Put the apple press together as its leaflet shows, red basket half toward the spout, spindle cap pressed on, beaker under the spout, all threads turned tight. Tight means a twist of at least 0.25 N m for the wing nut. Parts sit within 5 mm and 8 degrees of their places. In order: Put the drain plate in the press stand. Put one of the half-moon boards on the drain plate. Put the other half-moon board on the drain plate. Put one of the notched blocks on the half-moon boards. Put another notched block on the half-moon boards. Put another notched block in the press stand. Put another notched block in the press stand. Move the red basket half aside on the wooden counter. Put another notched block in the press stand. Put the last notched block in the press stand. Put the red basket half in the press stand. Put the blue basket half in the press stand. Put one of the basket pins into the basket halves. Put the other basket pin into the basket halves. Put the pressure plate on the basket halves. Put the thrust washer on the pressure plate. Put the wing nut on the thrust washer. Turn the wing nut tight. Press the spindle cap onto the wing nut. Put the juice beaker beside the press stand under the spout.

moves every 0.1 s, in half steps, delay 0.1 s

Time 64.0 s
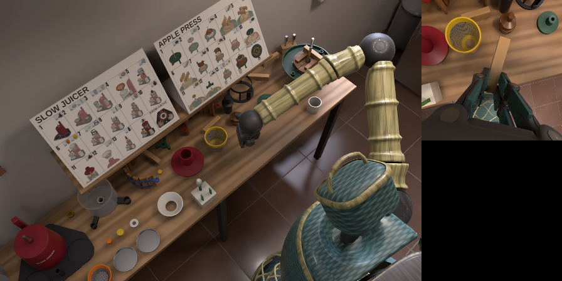C560 R527844458495597524598500521019e640752481

R564498584501492498500e598528502
R564498584502492499500e595528497
R562496583502490499500e592528494
R564496582502490499500e589530490
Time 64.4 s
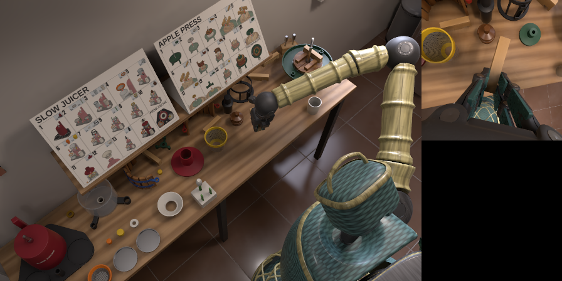C560 R541843476494597524596499527019e661759480

R564498582502492499500e586532489
R564496584502492499500e579532487
R564496584502492499500e572530484
R564496582500492500500e568528481
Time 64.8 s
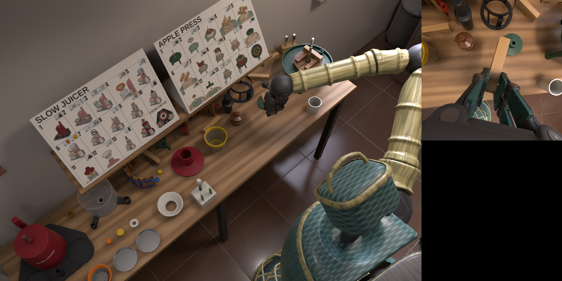C560 R556843495492597524594499534019e680766477

R562496583500492500500e564532483
R562496583502492499500e555530483
R564498582502492499500e551526482
R564498582502492499500e547526483
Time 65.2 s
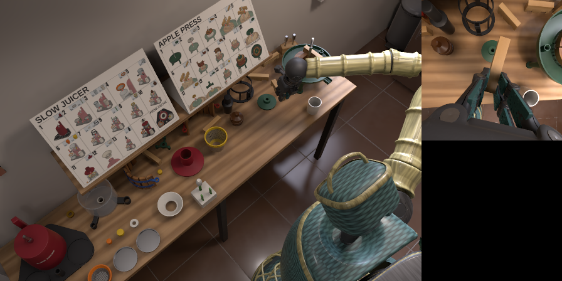C560 R568842511491597523592500539019e693772473

R564496582502492499500e541526485
R564498582502490499500e536526486
R564498582502488499500e532526487
R566500581502484499500
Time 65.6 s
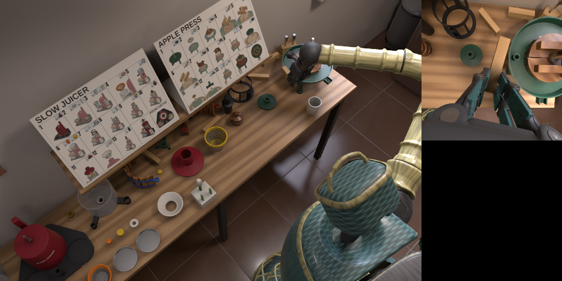C560 R583842529489597522589500546019e701778470

R565500578502480499500
R561502572502478499500
R557504565502480499500
R545504550502484499500
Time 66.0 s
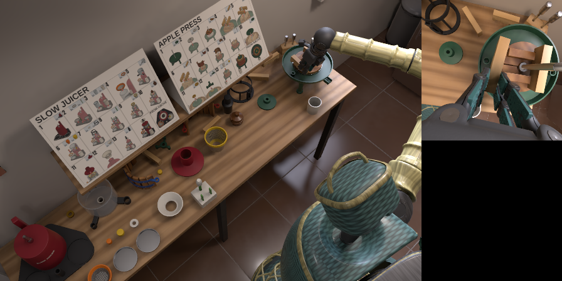C560 R597842546486597520581500559019e706782468

R529502531502488499500e508514498
R512498515
hold
R498498499
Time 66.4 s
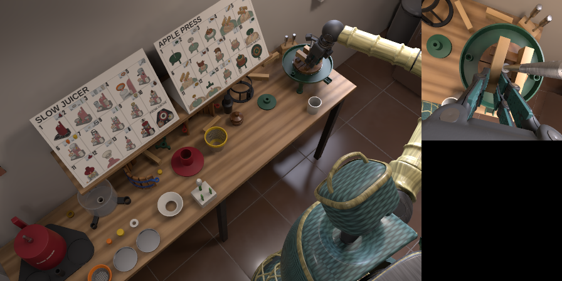C560 R603843553484597519576499565019e707784467

hold
hold
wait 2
R497498497
hold
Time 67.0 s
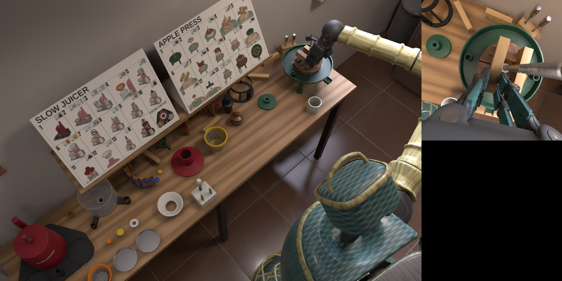C560 R602843553484597519576499565019e707784467

hold
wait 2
R496502499
R494506500499498498500
R496508499
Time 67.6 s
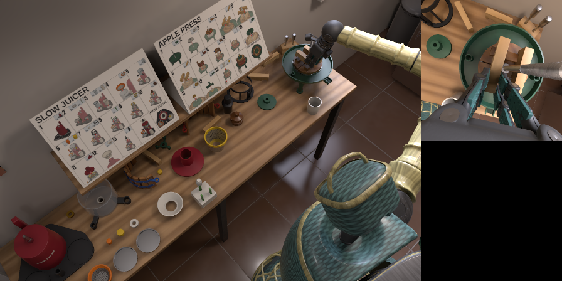C560 R602844553485597519576499565019e706783468

R499508498
R499508498
R500510500
R500510500
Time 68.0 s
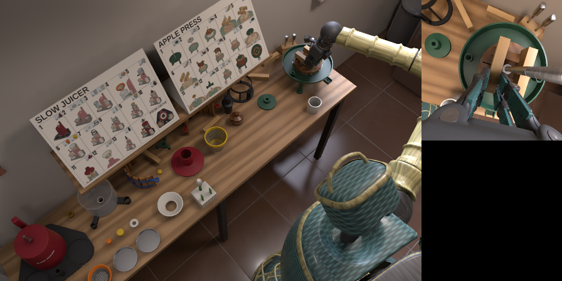C560 R602846553485597519576499565019e706784468

R499506498
hold
R500498500
hold
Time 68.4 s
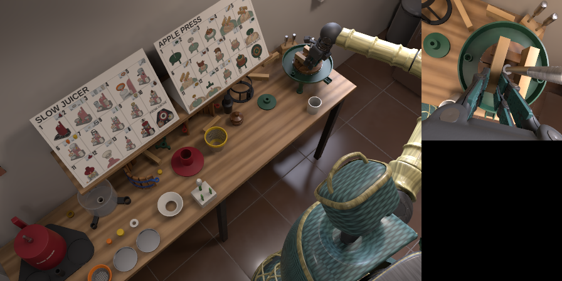C560 R602846553485597519576499565019e706784468

R498500499
hold
hold
hold
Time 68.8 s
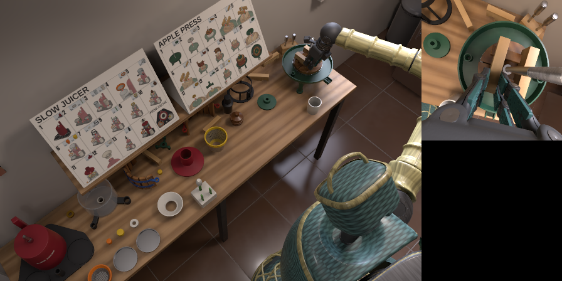C560 R601846553485597519576499565019e706784468

R500500500500500500510
R499500498500500500507
hold
hold
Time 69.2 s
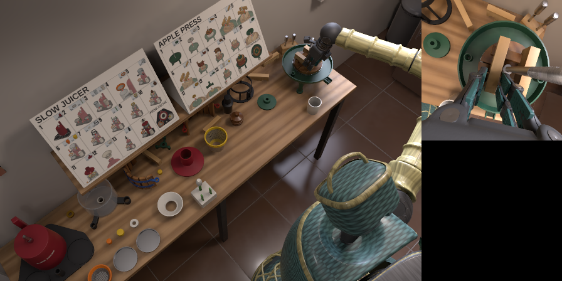C560 R602847552485597519576499565026e706784468

R501496498
R511486487
R521476471
R529468461
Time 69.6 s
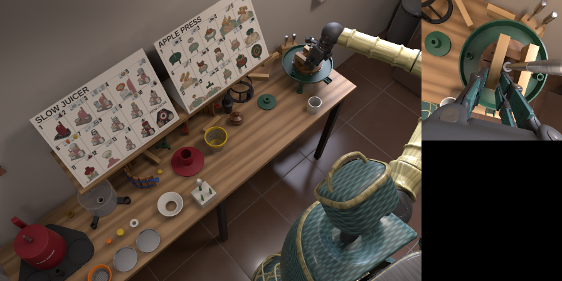C560 R604844550485597519576499565026e709784466

R523466463500496500500
R478470479500478500500
R429476499500460500500
R399480509499450498500e431472544
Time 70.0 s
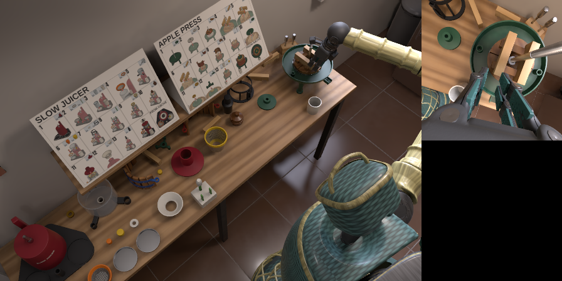C560 R600838545482597517564499577026e709782465

R392482509500448500526
R394488513500450500500
R398498520501452502500
R402522527501458502500e411498545
